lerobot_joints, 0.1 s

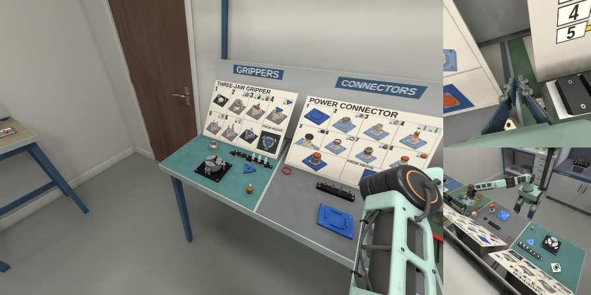R joints -3 72 -67 69 -73 -58 -75, 770 -301 49, 67 -2 -74, -2 -100 1, 7. Torso joints 334. Base. Camera -4 179 606, 70 41 -59, 51 -86 0
{"j1.pos": -2.7, "j2.pos": 72.5, "j3.pos": -67.1, "j4.pos": 68.6, "j5.pos": -73.5, "j6.pos": -58.1, "j7.pos": -75.4, "grip.pos": 5, "t1.pos": 334.0, "forward.pos": 0.0, "left.pos": 0.0, "turn_left.pos": 0.0}

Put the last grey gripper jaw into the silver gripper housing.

{"j1.pos": -2.8, "j2.pos": 71.0, "j3.pos": -68.1, "j4.pos": 68.1, "j5.pos": -75.4, "j6.pos": -59.2, "j7.pos": -73.8, "grip.pos": 0, "t1.pos": 334.0, "forward.pos": 0.0, "left.pos": 0.0, "turn_left.pos": 0.0}
